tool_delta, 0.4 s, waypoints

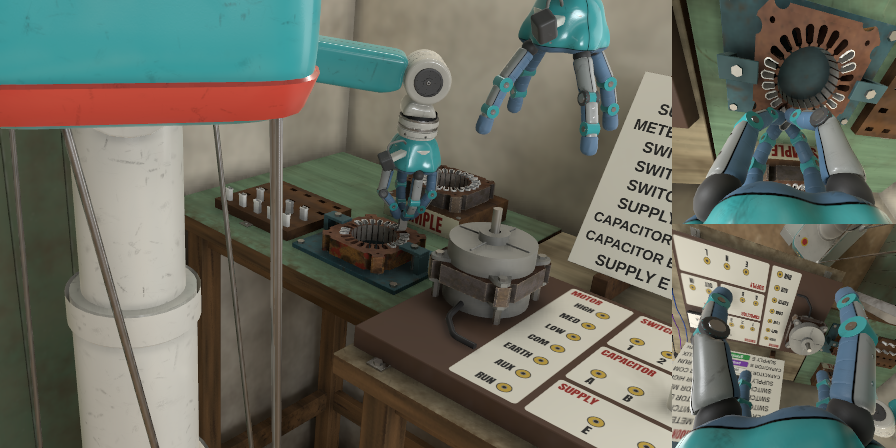R 231 212 780, 0 100 0, -28 0 96, 126, tips 0 -73 123, 72 0 123, 0 72 123, -72 0 123. L 133 462 1126, -5 100 2, -98 -5 -21, 7, tips 0 10 122, 6 0 122, 0 -10 122, -8 0 123. Base. Camera 534, 2 40 92, 100 -6 0

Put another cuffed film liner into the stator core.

R499500500 L501501514500500500493t500486491i482500488m501524484r523500484 B500500500
